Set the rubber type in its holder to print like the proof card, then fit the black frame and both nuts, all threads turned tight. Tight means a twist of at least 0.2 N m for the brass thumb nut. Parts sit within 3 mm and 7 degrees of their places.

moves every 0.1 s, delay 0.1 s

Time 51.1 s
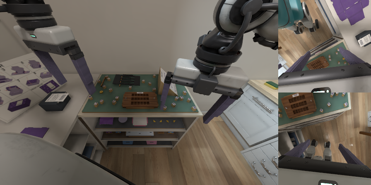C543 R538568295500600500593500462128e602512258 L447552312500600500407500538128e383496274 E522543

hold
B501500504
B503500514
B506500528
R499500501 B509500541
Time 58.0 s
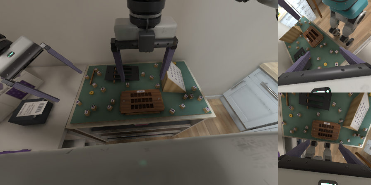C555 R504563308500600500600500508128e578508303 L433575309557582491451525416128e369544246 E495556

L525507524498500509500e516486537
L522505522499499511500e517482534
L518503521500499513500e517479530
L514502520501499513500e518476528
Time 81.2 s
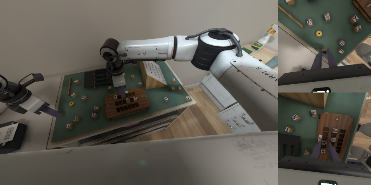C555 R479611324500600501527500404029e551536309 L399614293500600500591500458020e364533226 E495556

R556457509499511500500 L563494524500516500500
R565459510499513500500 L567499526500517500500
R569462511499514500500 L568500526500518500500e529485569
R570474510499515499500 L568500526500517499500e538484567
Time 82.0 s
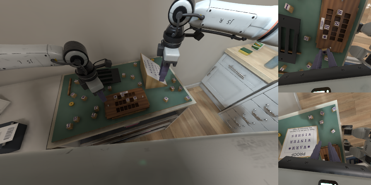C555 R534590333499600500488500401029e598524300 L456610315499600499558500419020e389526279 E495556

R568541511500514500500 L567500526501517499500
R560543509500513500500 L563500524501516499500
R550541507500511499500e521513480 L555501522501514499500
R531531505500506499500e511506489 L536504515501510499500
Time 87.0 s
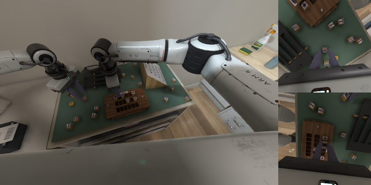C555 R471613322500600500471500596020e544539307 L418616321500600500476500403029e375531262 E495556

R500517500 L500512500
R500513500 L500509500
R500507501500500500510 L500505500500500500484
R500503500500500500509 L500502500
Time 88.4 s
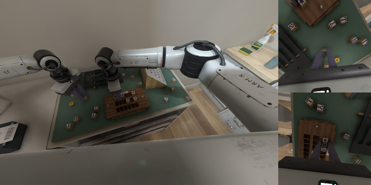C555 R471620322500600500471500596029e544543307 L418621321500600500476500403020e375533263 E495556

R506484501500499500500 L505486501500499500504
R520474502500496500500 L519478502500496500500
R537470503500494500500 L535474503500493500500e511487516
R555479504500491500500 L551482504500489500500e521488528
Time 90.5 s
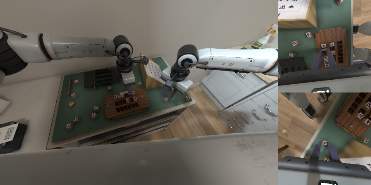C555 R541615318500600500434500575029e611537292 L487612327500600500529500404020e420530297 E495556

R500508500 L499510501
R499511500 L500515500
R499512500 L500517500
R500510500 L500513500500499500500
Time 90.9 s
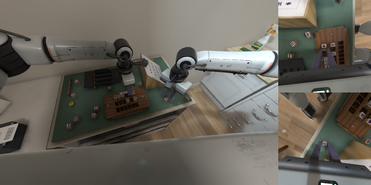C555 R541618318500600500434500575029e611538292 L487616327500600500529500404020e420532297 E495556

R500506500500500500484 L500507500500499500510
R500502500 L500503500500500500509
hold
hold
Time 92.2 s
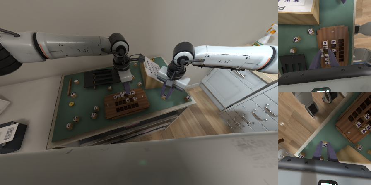C555 R536612319500600500417500556020e607536295 L482609329500600500535500406029e416528295 E495556

R460500505501448500500 L437458517500479500500
R460500505501448501500 L434462518499477501500e466482477
R460500505500447501500 L433474518499477501500e472488479
R459500505500447500500 L433489518500477501500e475497481
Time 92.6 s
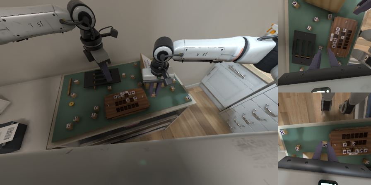C555 R519611321500600500401500483020e591535303 L456590336501600500562500422029e399520286 E495556

R459500505500447500500 L433507519500477500500e478507484
R460500505500447501500 L433521519500477500500e482512487
R460500505500447501500 L433534519500477501500e487517491
R461500505501447501500 L435541519500477501500e492518494
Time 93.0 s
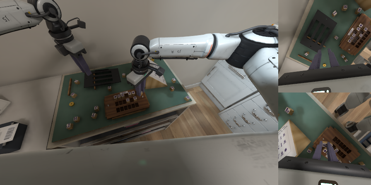C555 R501611323501600500444500417020e574535308 L426592344501600500585499448029e389522278 E495556

R463500505501451501500 L439544517500479501500
R467501505500457500500 L448541515501482501500
R478504503500470500500 L466532510501488501500
R489506501500484501500 L483520506501494501500
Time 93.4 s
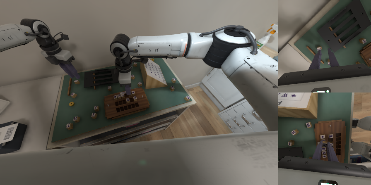C555 R485610325501600500514500401020e557535309 L400610351501600499598499478029e388530278 E495556

R496504501501493501500 L495509504
hold
R500499500500500500500
hold
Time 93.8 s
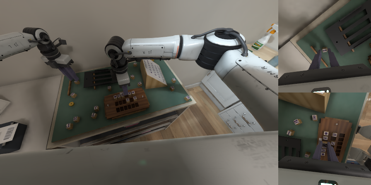C555 R481612326500600500530500404020e554536309 L395615353500600500599500483029e389533279 E495556

hold
hold
hold
R500505500 L500503500
R500511500 L500507500
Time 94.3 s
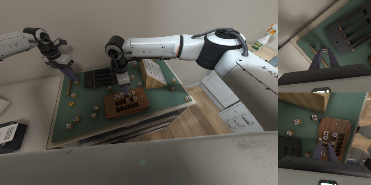C555 R481612326500600500529500404020e554536309 L395615353500600500599500483029e389533279 E495556

R500515500 L500512500
R500517500 L500513500
R500513499 L500509500500499500500
R500508499500500500510 L500505500500499500484
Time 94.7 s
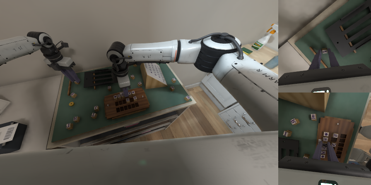C555 R482618326500600500529500404021e554539309 L395619353500600500599500483029e389535280 E495556

R500507500500500500509
L500501500
hold
hold
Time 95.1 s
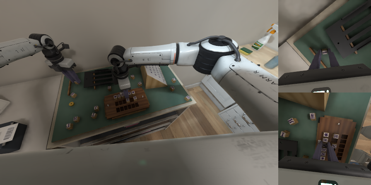C555 R482620326500600500529500404023e554540309 L395621353500600500599500484026e389536280 E495556

hold
R500498500 L500499500
R502492500 L501493500500501500500
R506484500 L505486498500502500504
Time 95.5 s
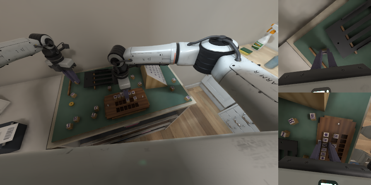C555 R482619326500600500529500404029e554540309 L395620353500600500599500484020e389536280 E495556

R521474499500498500500 L518478493500506500500
R539469498500497500500 L533474488500511500500
R557479497500496500500 L549481482500516500500
R569492496499495500500 L560493478499520500500
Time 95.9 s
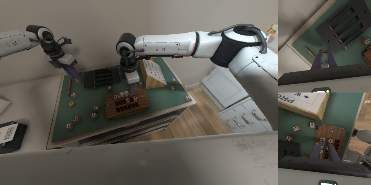C555 R494608325500600501532501405029e564535309 L406611349500600501596501472020e387531277 E495556

R574499496499495500500 L564500476499521500500
R575501496499495499500 L566500475499522499500e509494508
R575501495499495499500 L566500475499522499500
R575501495499495499500 L565500476499522499500
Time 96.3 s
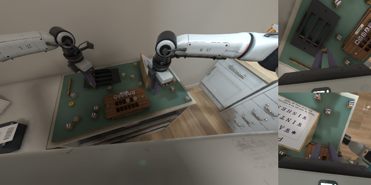C555 R526607323499600501539501408029e595533302 L434610338499600500581501442020e389528279 E495556

R575501496499495499500e556497458 L565501476500522499500
R574502496499495499500e550497454 L565500476500522499500
R569507496500495499500e540501455 L565500476500522500500
R560514496500496499500e530504460 L564500476499521500500
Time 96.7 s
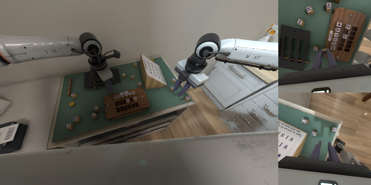C555 R559609321499600500546501411029e620533283 L463611328500600500557501418020e399528287 E495556

R541517497500497499500e517504474 L560501478499519499500
R522516499 L551502481500517499500
R509510500 L534504488500512499500
L518505494500506499500
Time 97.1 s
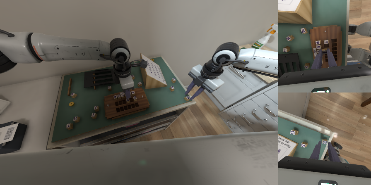C555 R574615320499600500549500413029e629534270 L487611319499600500532500405020e416528295 E495556

hold
R499500500 L501501499
hold
hold
hold
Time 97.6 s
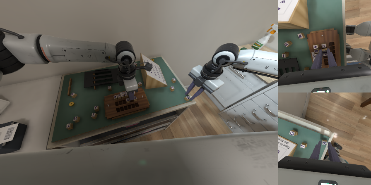C555 R574615320500600500549500413029e629534270 L490612318500600500529500404020e419529296 E495556

R499504501500499500500 L499505500
R499508501 L499510500
R500511500 L500515501
R500512500 L500516501
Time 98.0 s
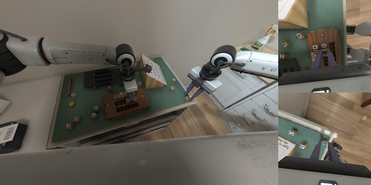C555 R574617321500600500550500414029e629535271 L490615318500600500530500404020e419530297 E495556

R500509500 L500513500
R500505500500500500484 L500508500500500500510
R500503500 L500503500500500500509
R500501500
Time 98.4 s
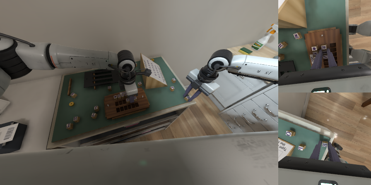C555 R574621321500600500550500413029e628536271 L490620318500600500530500404020e420533297 E495556

hold
hold
hold
R500499500 L500499500
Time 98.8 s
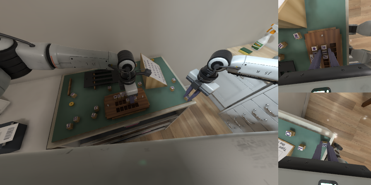C555 R574621321500600500550500413020e628536271 L490620318500600500529500404029e420533297 E495556

R499493499500500500493 L499493500500499500500
R495486499500500500504 L497485502500496500500
R482478497500501500500 L487475508500486500500
R467474494499503500500 L477469514500474500500
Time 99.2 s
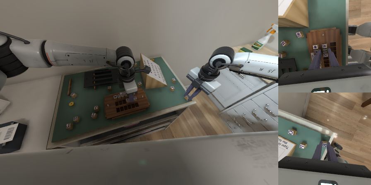C555 R572617320500600500550501413020e628535271 L488615319500600500535500406029e419532297 E495556

R450482491499503500500 L466478520500462500500
R439494490500504500500e468497540 L458492524500453500497
R434499489500505500500e460497543 L455499527499449500500
R432500488500505501500 L455501527500449500500
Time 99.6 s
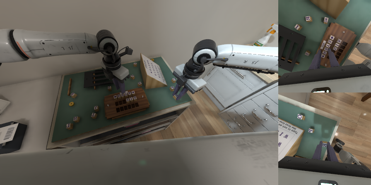C555 R549610316501600500545500411020e619533284 L473608328500600500583500444029e409527292 E495556

R432500487500504501500 L458507525500453501500e484499491
R433500488500504501500 L463514521500458501500
R433500489500505501500 L476517515500471500500
R432500488500505501500 L487516507501485500500
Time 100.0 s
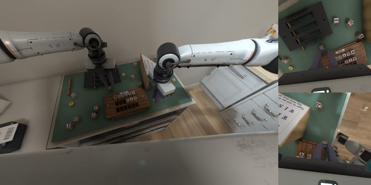C555 R520610311501600500539500408020e597534301 L455612338500600499600500508026e402527289 E495556

R432500488500504501500 L495509503501495501500
R434500488500504501500
R439501489501504501500
R447502491501503501500
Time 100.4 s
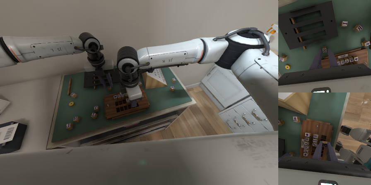C555 R490610305501600499532499405020e568536309 L453615339500600500599500516026e401530288 E495556

R465503494500502501500
R482504498
R494504501501501501500
hold
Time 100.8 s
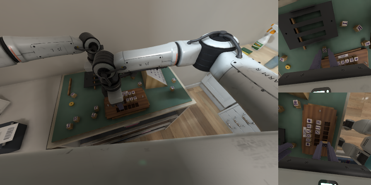C555 R477612303501600500530500404020e551538308 L453615339500600500599500516026e401530288 E495556

R500500500
hold
hold
R500505500 L500504500
R500510500 L499508500
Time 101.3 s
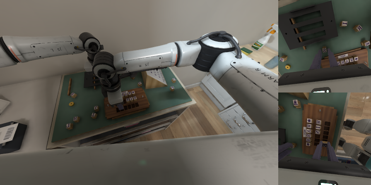C555 R477612303500600500529500404020e551538308 L453615339500600500599500516026e401530288 E495556

R500515500 L499511500
R500517500 L500512500
R500513500 L500510500
R500508500500500501510 L500506500500500500486
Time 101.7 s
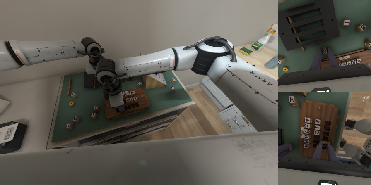C555 R477618303500600500529500404020e551541308 L453620339500600500599500516026e401532289 E495556

R500507500499500500509
R500501500500500500500
hold
hold
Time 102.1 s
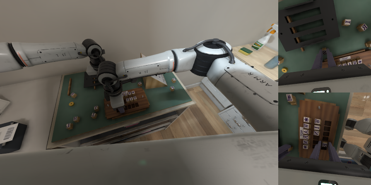C555 R477620303500600500529500404031e551542308 L453621339500600500599500516017e402533289 E495556

hold
R500499500
R502492501 L500497500
R506484503 L501493499
R521477509 L504486496500499500500
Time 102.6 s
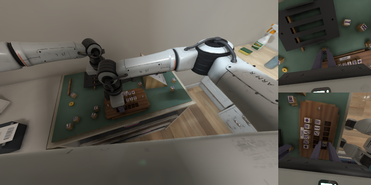C555 R477617303500600500529500404029e552541308 L453620339500600500599500516017e402532289 E495556

R538475515 L508480492
R554483522 L516480486500498500500
R564494526 L523483479500497500500
R568500528e564493489 L530490472499497500500
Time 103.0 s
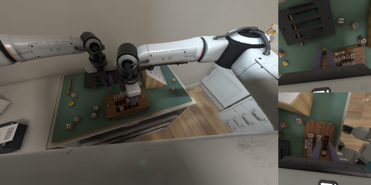C555 R496609311500600501529501404029e568536309 L458612334500600501598500519017e401529288 E495556

R569501528 L533496468499497500500e511495506
R569500528 L534500467499496500500e513493507
R569500528 L534500467500496499500e516495508
R569501528 L533501468500496500500
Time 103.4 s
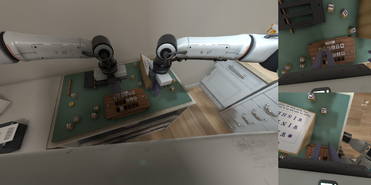C555 R527609324499600500529501404029e595533302 L473610321500600500597500524017e405526291 E495556

R568500529 L531500471499496500500
R564500527 L525502476499497499500
R556500523 L519504482
R538500515 L511504489500499500500
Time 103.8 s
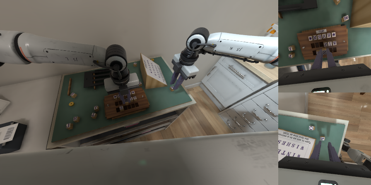C555 R555609336499600500529500404029e613533290 L485611309500600500596500529017e413525294 E495556

R520500508 L505503495
R507500504 L501502499
L500501500
hold
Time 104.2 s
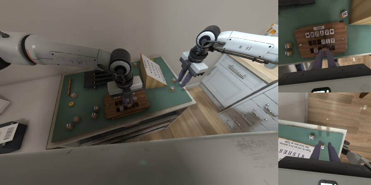C555 R564609339500600500529500404029e617533286 L487612307500600500596500529017e416526295 E495556

R500500500
hold
hold
L500505501
L500510501
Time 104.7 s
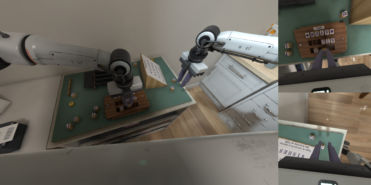C555 R564609339500600500529500404029e617533286 L487612307500600500596500529017e416526295 E495556

L500515500
L500517500
L500513500
L500507500500500500510
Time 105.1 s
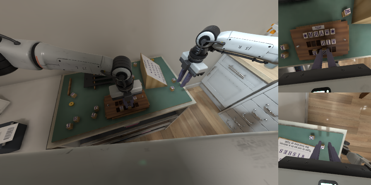C555 R564609339500600500529500404029e617533286 L487619307500600500596500529017e416529296 E495556

L500503500500500499509
L500501500
hold
hold
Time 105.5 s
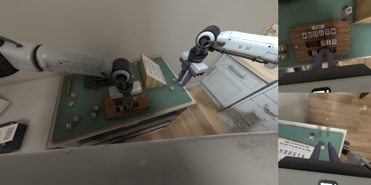C555 R564609339500600500529500404029e617533286 L487620307500600500596500529024e416531295 E495556

hold
R500499500500500500497 L500499500
R500494500 L500493501500499500500
R500486500 L496484502500497500500
R500473500 L482474500500488501500
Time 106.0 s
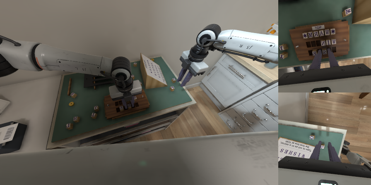C555 R564607339500600500529500404029e617533286 L487618307500600500595500530026e416530295 E495556

R500463500 L466470496500479501500
R500459499 L449479489500469500500
R498463500 L437491483500462500503e443492463
R491475502499499500500 L432498480499459500500e441495453
